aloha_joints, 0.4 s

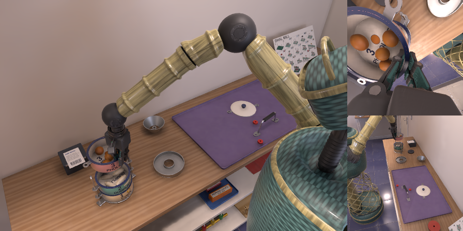R joints 136 -13 47 89 -32 -52 130, 658 282 253, 6 3 -100, -92 -40 -6, 11. Torso joints 728. Base. Camera -46 583 1087, 59 -49 -65, -65 -76 -3
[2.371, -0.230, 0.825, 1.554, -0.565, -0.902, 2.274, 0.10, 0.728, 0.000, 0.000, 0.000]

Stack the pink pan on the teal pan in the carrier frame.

[2.332, -0.248, 0.803, 1.558, -0.573, -0.872, 2.264, 0.00, 0.728, 0.000, 0.000, 0.000]
